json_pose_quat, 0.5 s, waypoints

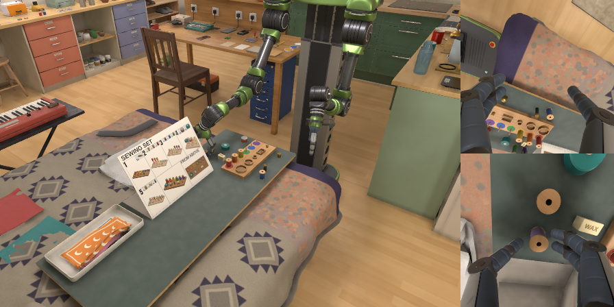R 674 -289 41, 0 4 -100, -25 97 4, 44, tips 0 -31 145, 12 30 146, -12 30 146. L 517 230 177, 1 0 -100, 94 34 1, 100, tips 0 59 146, 12 -58 146, -12 -58 146. Base. Camera 1828 671 1042, -68 -47 -56, -56 83 -1
{"right": {"position": [0.674, -0.289, 0.041], "rotation": [0.000, -0.128, 0.992, 0.021], "gripper": 0.044, "thumb": [0.000, -0.031, 0.145], "index": [0.012, 0.030, 0.146], "middle": [-0.012, 0.030, 0.146]}, "left": {"position": [0.517, 0.230, 0.177], "rotation": [0.004, 0.575, 0.818, 0.002], "gripper": 0.100, "thumb": [0.000, 0.059, 0.146], "index": [0.012, -0.058, 0.146], "middle": [-0.012, -0.058, 0.146]}, "base": [0.000, 0.000, 0.000]}

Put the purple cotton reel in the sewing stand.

{"right": {"position": [0.674, -0.289, 0.031], "rotation": [0.002, -0.128, 0.992, 0.020], "gripper": 0.039, "thumb": [0.000, -0.027, 0.145], "index": [0.012, 0.026, 0.146], "middle": [-0.012, 0.026, 0.146]}, "left": {"index": [0.012, -0.058, 0.147], "middle": [-0.012, -0.058, 0.147]}}
